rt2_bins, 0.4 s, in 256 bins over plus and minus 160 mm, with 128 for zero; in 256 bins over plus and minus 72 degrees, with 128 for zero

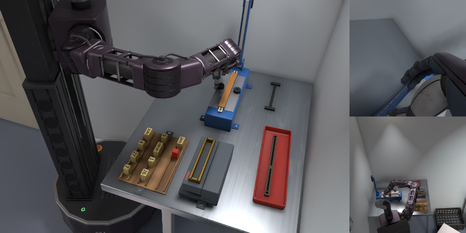R 491 -67 79, -1 0 -100, 3 100 0, 41, tips 17 8 105, 20 62 105, 5 62 105, -8 34 54, -18 33 50. Base. Camera 350 -996 778, -1 73 -68, 100 1 0

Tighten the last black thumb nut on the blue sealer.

0 146 123 130 128 128 128 166 126 131 127 128 128 128 128 128 128 128 128 129 128 128 128 128 128 128
